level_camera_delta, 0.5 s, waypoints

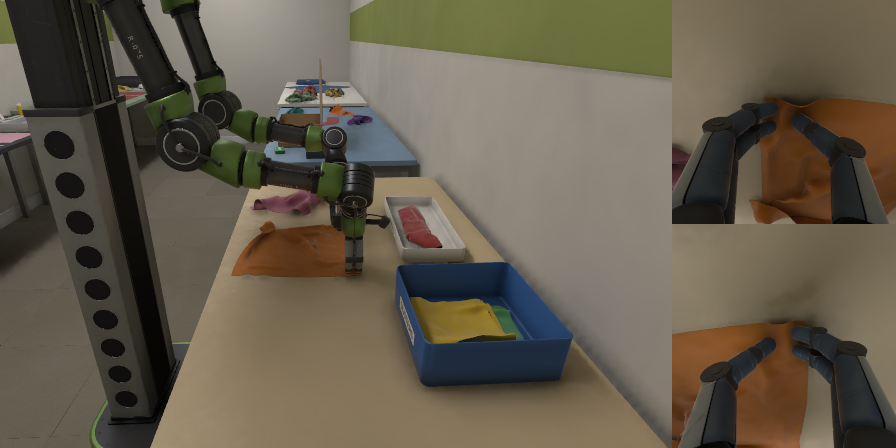R 39 507 905, 0 100 0, 5 0 -100, 17, tips 0 -18 145, 12 16 146, -12 16 146. L 7 507 1149, 0 100 0, 16 0 -99, 15, tips 0 17 145, 12 -16 146, -12 -15 146. Base. Camera 524, 0 40 91, 100 0 0

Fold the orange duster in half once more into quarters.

R499502508500500500484t500509501i500492501m500492501 L500503493500500500485t500491500i500508500m500507500 B500500500
